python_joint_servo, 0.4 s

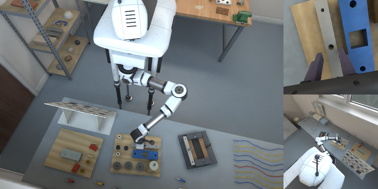R joints -80 102 105 123 95 80 -141, 606 193 59, -4 20 -98, 99 15 -1, 34. Torso joints 668. Base. Camera 890 210 1284, -48 -8 -87, -22 97 3
arm.servo_j([-1.403, 1.781, 1.836, 2.148, 1.667, 1.398, -2.461])
arm.gripper.move(0.034)
torso.move(0.668)
base.move(0.000, 0.000, 0.000)

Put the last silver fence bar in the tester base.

arm.servo_j([-1.389, 1.752, 1.880, 2.137, 1.713, 1.376, -2.472])
arm.gripper.move(0.000)
